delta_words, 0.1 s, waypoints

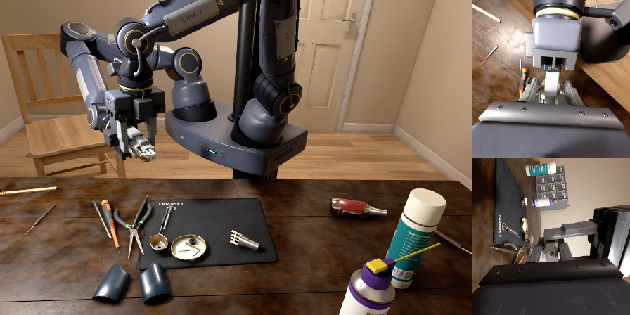R -182 326 626, 64 0 -77, -1 -100 0, 26. L -199 322 646, -5 100 2, 77 3 64, 51. Camera 454, 3 47 88, 100 -6 0

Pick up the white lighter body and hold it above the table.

R right 1 tipleft 1 close 25 L right 0 tipaway 0 close 1
